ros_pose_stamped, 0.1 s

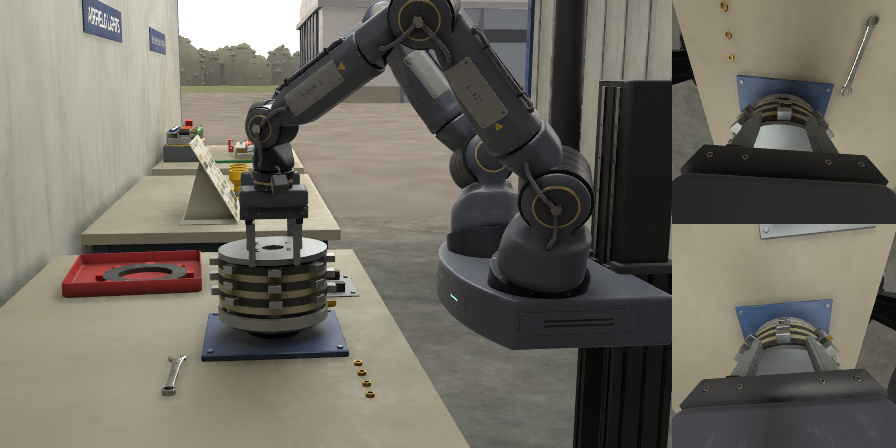R 490 -150 993, 0 8 -100, -100 -1 0, 63. L 488 55 992, -1 -8 -100, 100 1 -1, 63. Base. Camera 516 1374 1289, -10 -98 -18, -100 10 0
right_pose: {position: {x: 0.4903, y: -0.1503, z: 0.9929}, orientation: {x: -0.710, y: 0.703, z: 0.027, w: 0.028}}
right_gripper: {position: 0.0627}
left_pose: {position: {x: 0.4882, y: 0.0547, z: 0.9920}, orientation: {x: 0.704, y: 0.709, z: -0.033, w: 0.027}}
left_gripper: {position: 0.0630}
base: {forward: 0.0000, left: 0.0000, turn_left: 0.000}

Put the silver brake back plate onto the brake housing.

right_pose: {position: {x: 0.4895, y: -0.1370, z: 0.9902}, orientation: {x: -0.709, y: 0.703, z: 0.041, w: 0.042}}
right_gripper: {position: 0.0622}
left_pose: {position: {x: 0.4878, y: 0.0428, z: 0.9905}, orientation: {x: 0.703, y: 0.708, z: -0.044, w: 0.044}}
left_gripper: {position: 0.0624}
base: {forward: 0.0000, left: 0.0001, turn_left: 0.000}
